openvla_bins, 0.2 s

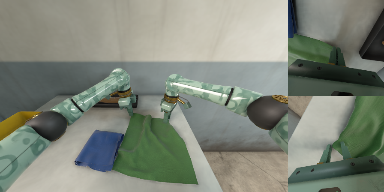R 128 126 535, -4 87 48, -57 38 -73, 30. L -72 96 538, 16 84 51, 10 -53 84, 2. Base. Head 0 32. Camera 1242, 0 -85 -52

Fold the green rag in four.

127 129 127 129 128 128 61 128 128 128 128 128 128 10 128 128 128 128 128
